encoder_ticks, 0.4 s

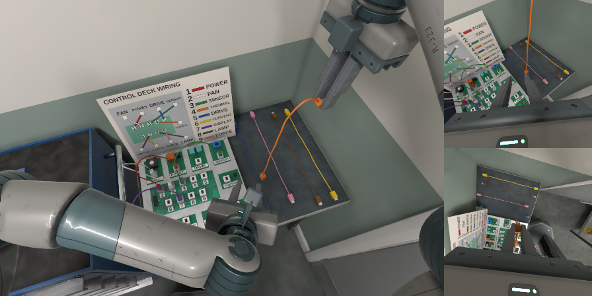R joints 138 35 -121 50 -56 114 83, 630 -420 455, -2 7 -100, -94 -33 0, 15. L joints 121 -14 -94 100 -108 82 103, 526 -271 259, 69 -20 -69, -27 -96 0, 37. Torso joints 590. Base. Camera 335 -225 805, 49 2 -87, -4 -100 -5
3619,2448,667,2620,1415,3345,2995,15,3424,1887,982,3181,814,2978,3222,37,590,0,0,2048

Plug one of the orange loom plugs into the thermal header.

3663,2472,655,2697,1514,3302,3291,0,3424,1887,982,3180,814,2978,3222,37,590,0,0,2048
